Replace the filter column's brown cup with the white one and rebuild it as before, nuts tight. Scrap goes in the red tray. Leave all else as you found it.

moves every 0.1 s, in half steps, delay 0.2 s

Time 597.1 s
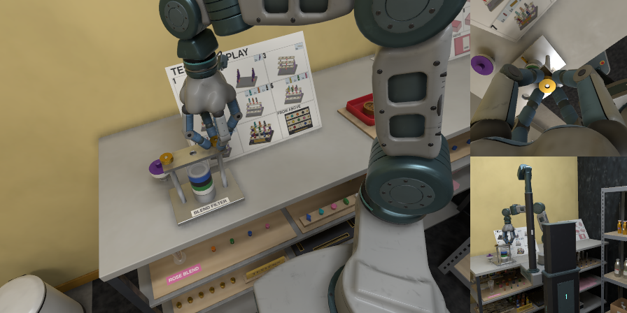C543 R480591361500600500536500407026t500476658i520500658m500521657r475500658e545520331

R500502500500612500500t500508497i489500495m500488495r514500494
R500500500500614500500
R500500500500614500500
R502502502500614500500
R502502502500614500500
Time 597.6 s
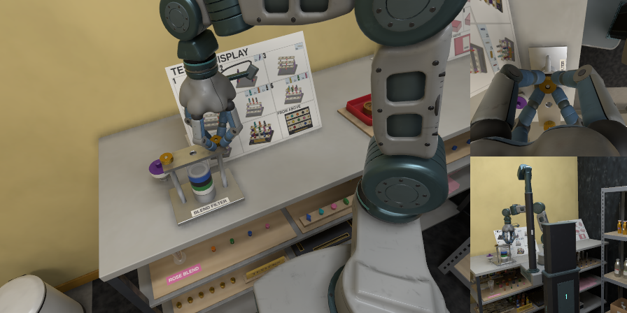C543 R479591360500600500441500419022t500479657i519500656m500520657r478500657e545519331

R502502502500614500500e500506502
R502502502500614500500
R504500501500614500500
R502502502500614498500
R504502501500614500500
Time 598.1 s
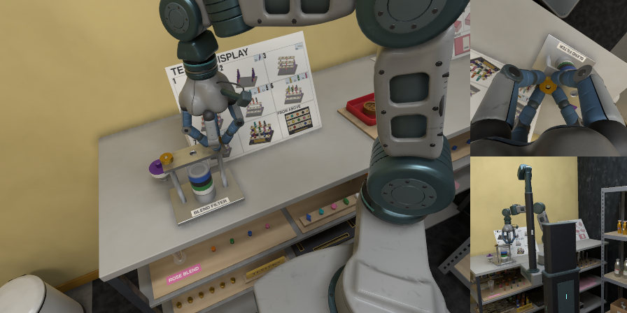C543 R479591360500600500400500510022t500479657i519500657m500521657r478500657e545520331

R504502501500614500500i489501495r512501495
R504502501498614500500i489501495r512501495
R506502501498614500500i489501495r512501495
R506502501500614500500i489502495m501488495r512502495
R506502501500614498500i489502495m501488495r511502495
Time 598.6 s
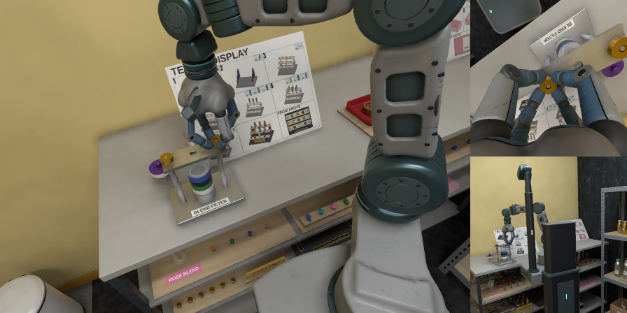C543 R479591361499600500458500591022t500479657i520500657m500521657r478500657e545520331

R506502499500614498500i489502495m501488495r511502495
R506502499500614500500i489502495m501489495r511502495
R506502499500612500500i489502495m501489495r511502495
R506502499498594500500i489502495m501489495r511502495
R506502499498570500500t500505498i491502496m501491496r508502496e505506503
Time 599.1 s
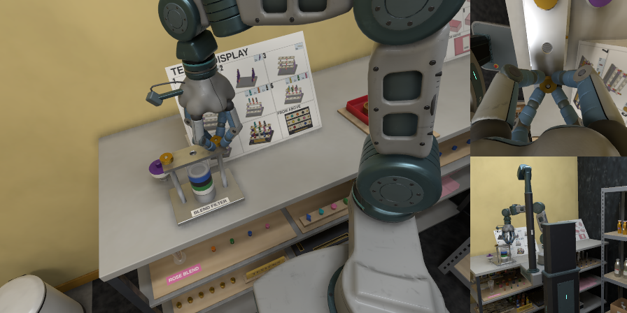C543 R479591361500600501557500582022t500479657i520500657m500520657r478500657e545519330

R506502497500540500500t500502500i497501499m500497499r503501499
Rt500499500i501500500m500501500r499500500
R504502497t500497500i503500500m500504500r497500500
Rt500495499i504500499m500505500r495500500
Rt500494499i506500499m500506500r495500500
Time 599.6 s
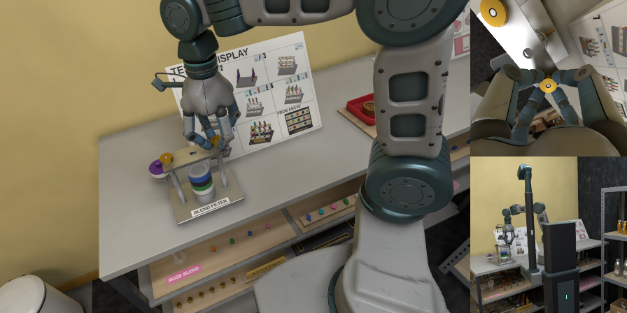C543 R479591361500600500581500559026t500477657i523500658m500522657r477500657e545520331

R500502500t500496500i506500499r496500500
Ri504500500
Ri501500500m500502500
hold
Ri500500501
Ri500500501
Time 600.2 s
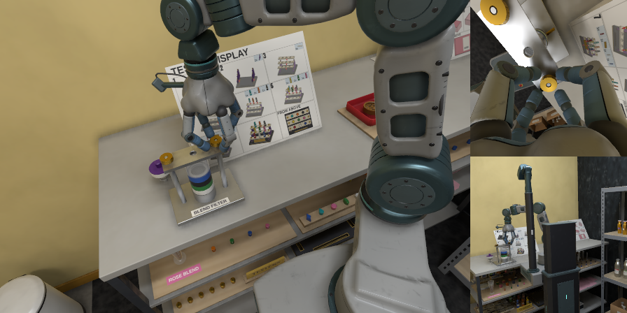C543 R480591361500600500581500559038t500471657i529500658m500529657r472500657e545520331

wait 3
R500502500500496500500
R500500500500474500500
R500498500500446500500
R500498500500418500500
R500500500500398500500
R500502500500388498500
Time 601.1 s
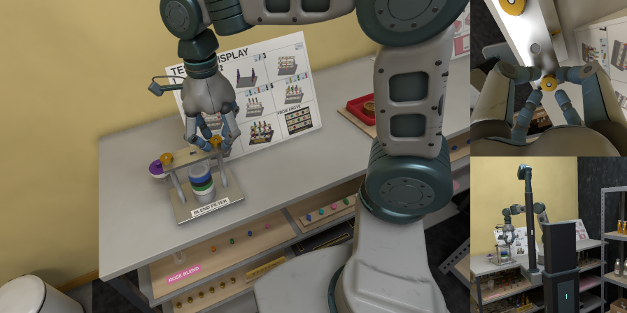C543 R480591361500600500554500584038t500471657i529500658m500529657r472500657e545520331

R500504500500386498500
R500504500500386500500
R500502500500388500500
R500500500500388500500
R500502500500386500500
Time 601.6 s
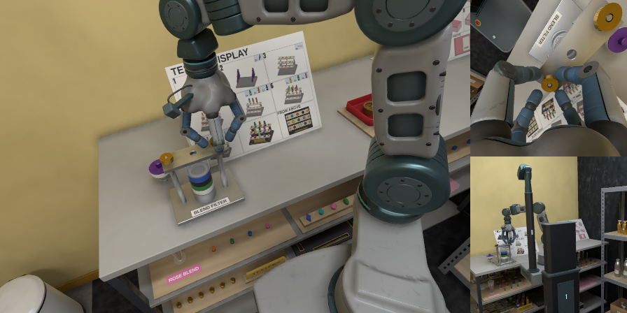C543 R480591361500600500456500590038t500471657i529500658m500529657r472500657e545520331

R500502500500386500500
R500502500500386500500
R500502500500386500500
R500502500500386500500
R500502500500388500500
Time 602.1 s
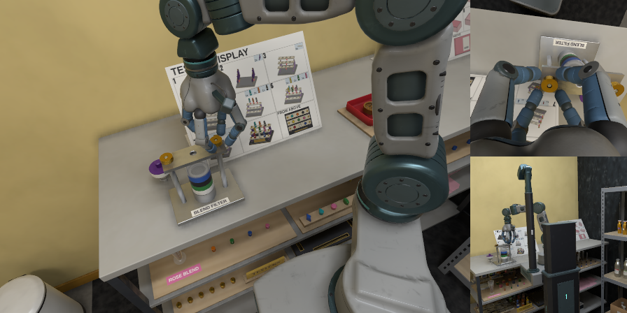C543 R480591361500600500400500507038t500471657i529500658m500529657r472500657e545519331

R500502500500388500500
R500502500500386500500
R500502500502386500500
R500502498502386500500
R500502498500386500500
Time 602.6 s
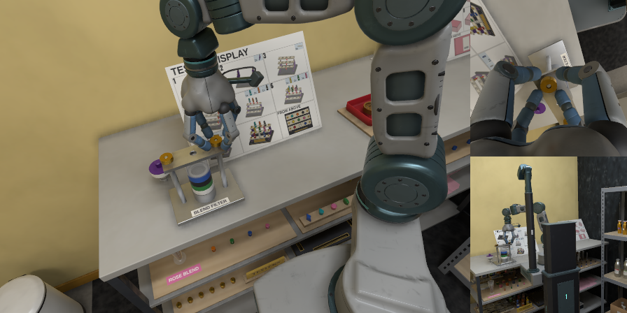C543 R480591361500600500444500417038t500471657i529500658m500529657r472500657e545519331

R500504500500386500500
R500504502500390500500t500505500i494500500m500495500r505500500e502508502
R502504500500408500500t500511500i488500500m500489500r511500500
R502504500500430500500t500507500i494500499m500494500r506500500
R500504500500462500500t500501499i495500498m500496499r505500498
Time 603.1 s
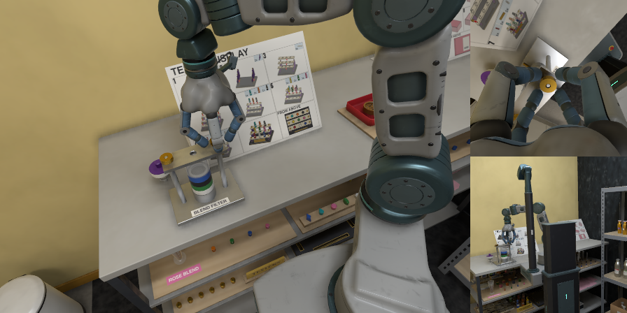C543 R480591361500600500538500407029t500476657i524500658m500524657r476500658e545520331

R500504498500492500500t500503497i494500496m500494496r509500495
R502502500500526502500i493500496
R502502500500554500500i496500498m500497498r506500497
R502500500500582500500t500502499
R502500500500602500500t500503499i495500498m500496498r507500497
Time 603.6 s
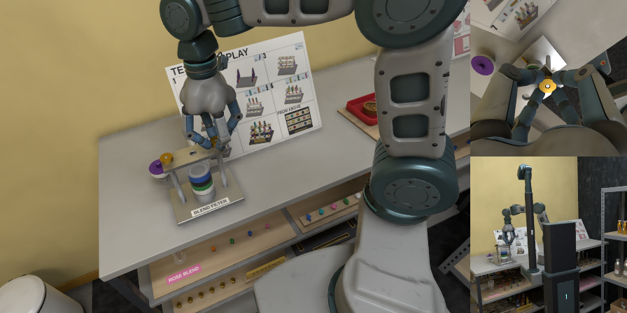C543 R480591361500600500536500407024t500478656i520500656m500521656r478500657e545520331

R502502500500612500500t500504498i494500497m500495497r509500496
R500502500500614500500i493500497m500493497r510500495
R502500502500614500500t500504498
R502500502500614500500
R502500502500614500500
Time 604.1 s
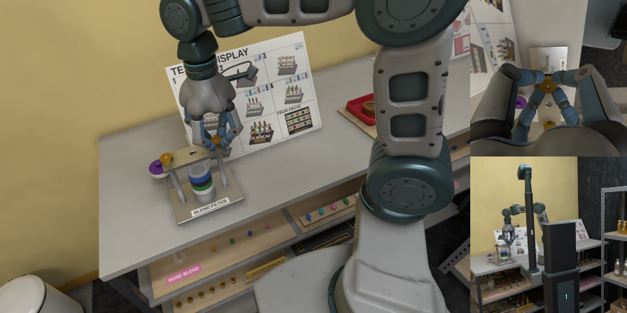C543 R479591361500600500441500419023t500478656i520500656m500521656r478500657e545520331

R502500502500614500500
R502500502498614500500
R502502502498614500500
R504502501500614500500
R504500501500614500500i492500496e502508502
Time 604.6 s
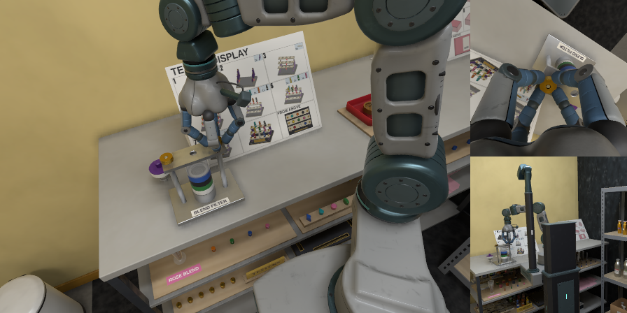C543 R479591361500600500400500510023t500479656i520500656m500521656r478500656e545519331

R504500501500614500500
R504500501500614500500
R504502499498614500500m500492496
R504502499500614500500
R504502499500614500500
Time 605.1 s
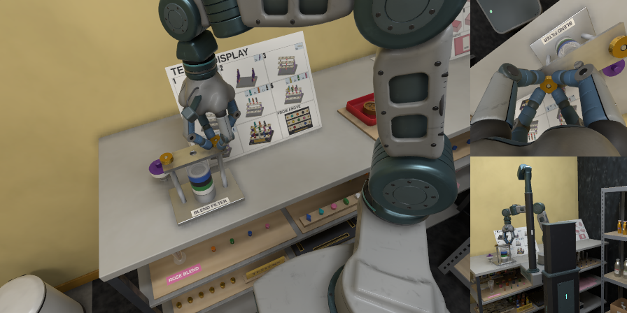C543 R479591361500600500459500591023t500479655i521500656m500521656r479500656e545520331

R504502499500614500500r507500497
R504502499500612500500m501493497
R504502499498610500500m501493497
R504500499498594500500m501493497
R504500499500570500500t500502499i493500497m501495498r506500498
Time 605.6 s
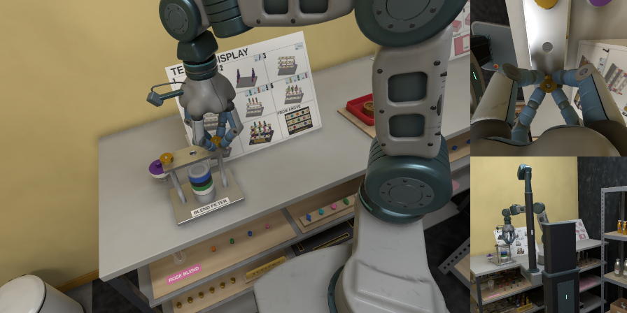C543 R479592361500600500557500582023t500478656i521500656m500521656r479500656e545520331

R504502499500540498500t500501500i498500499m500498499r502500499
Rt500499500i501500500m500501500r499500500
R502500500t500497500i503500500m500504500r497500500
Rm500503500
hold
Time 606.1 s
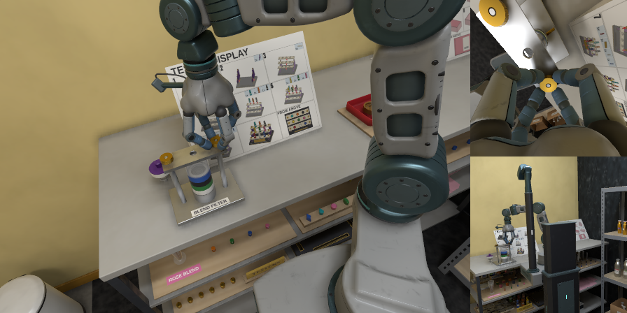C543 R480591361500600500581500558027t500476656i524500657m500522656r478500656e545520331

Rt500501500
Rt500501500i502500500m500501500r498500500
Rt500498501i503500501m500503501r497500501
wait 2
Rt500498501i501500500m500502501r498500501
R500502500500494500500i501500500
R500500500500472500500i501500500
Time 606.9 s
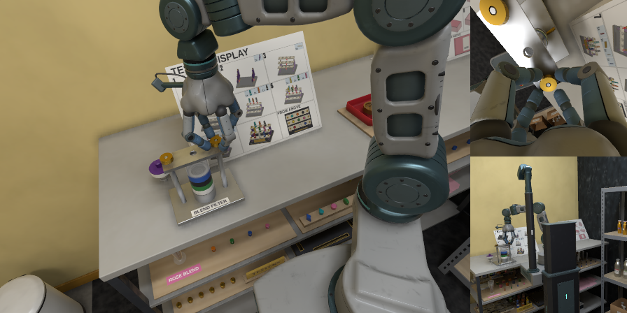C543 R480591361500600500581500559034t500473657i527500657m500527657r473500657e545520331

R500500500500446500500m500501500r499500500
R500500500500418502500
R500502500500398500500m500501500
R502502500500388500500
R500502500500386500500
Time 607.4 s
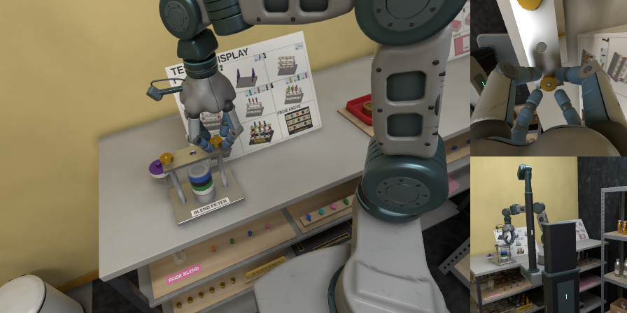C543 R480591361500600500536500593037t500472658i528500657m500528657r472500658e545519331

R500502500500386500500
R500502500500386500500
R500502498500386500500
R500502498500388500500
R500502500500388500500
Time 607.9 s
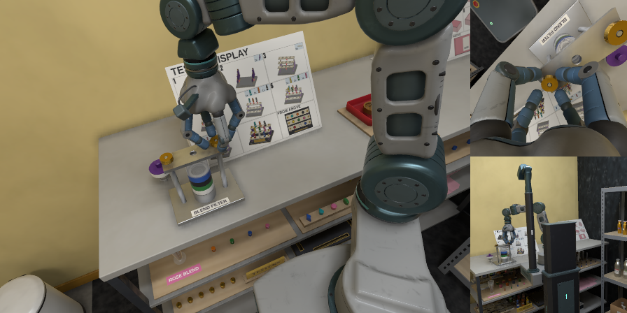C543 R480591361500600500437500578037t500472658i528500657m500528657r472500657e545519331

R500502500500386500500
R500502500500386500500
R502502500502386500500
R500504500502386500500
R500504500500386500500
